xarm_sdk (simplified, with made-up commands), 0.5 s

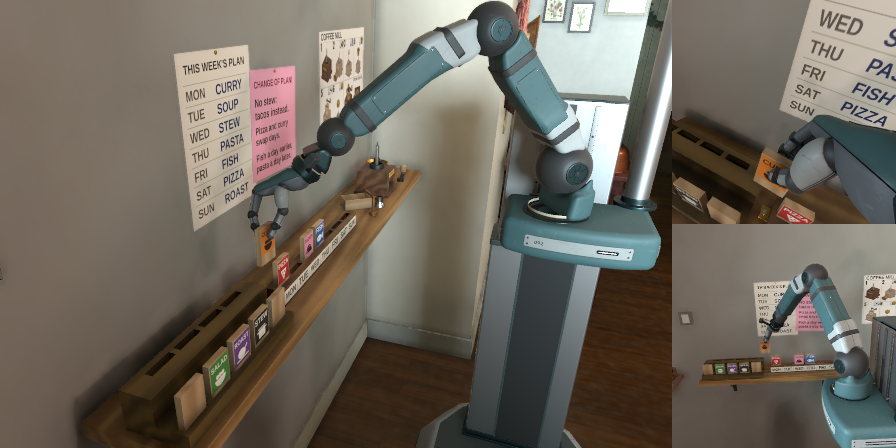R 398 -548 189, 42 0 -91, 0 -100 0, 8, tips 15 35 124, 21 58 125, 4 58 125. Base. Camera 1231 -79 607, -86 -33 -39, -36 93 0
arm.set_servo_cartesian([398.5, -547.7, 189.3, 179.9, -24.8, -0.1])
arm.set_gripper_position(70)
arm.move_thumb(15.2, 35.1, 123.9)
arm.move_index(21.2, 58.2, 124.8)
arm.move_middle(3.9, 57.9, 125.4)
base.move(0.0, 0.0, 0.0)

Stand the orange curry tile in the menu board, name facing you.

arm.set_servo_cartesian([399.1, -547.6, 189.3, 180.0, -24.8, -0.1])
arm.set_gripper_position(0)
arm.move_thumb(16.1, 42.3, 121.7)
arm.move_index(20.9, 53.4, 123.3)
arm.move_middle(4.2, 55.3, 124.1)
base.move(-158.0, 0.1, 0.0)
